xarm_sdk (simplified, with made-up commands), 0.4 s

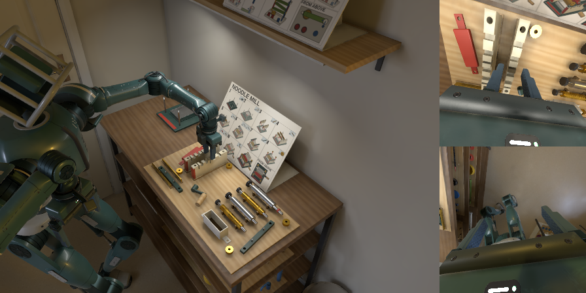R 281 -266 1114, -1 0 -100, -26 -97 0, 110. L 523 277 906, 0 1 -100, 71 -71 0, 36. Base. Camera 719 -757 1854, -11 75 -65, 99 14 0
right.set_servo_cartesian([281.2, -266.0, 1113.6, -180.0, 0.4, -14.9])
right.set_gripper_position(850)
left.set_servo_cartesian([523.0, 277.3, 905.6, -179.8, -0.2, 45.1])
left.set_gripper_position(280)
base.move(0.0, 0.0, 0.0)

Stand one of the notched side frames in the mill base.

right.set_servo_cartesian([281.2, -265.8, 1114.2, -180.0, 0.3, -14.9])
left.set_servo_cartesian([523.2, 277.6, 901.4, -180.0, -0.2, 45.1])
base.move(0.2, 0.0, 0.0)
